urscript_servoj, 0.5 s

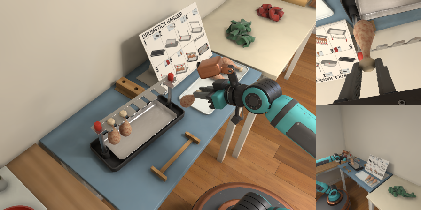R joints 4 -45 128 11 38 -12, 406 -1 236, 87 5 -50, -6 100 0, 24. Camera 55 539 838, 49 -47 -73, -69 -72 0
servoj([0.0747, -0.7790, 2.2269, 0.1841, 0.6564, -0.2140])
rq_move(200)

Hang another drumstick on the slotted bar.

servoj([-0.2914, -0.6647, 2.1295, -0.2426, 0.8825, 0.3319])
rq_move(205)
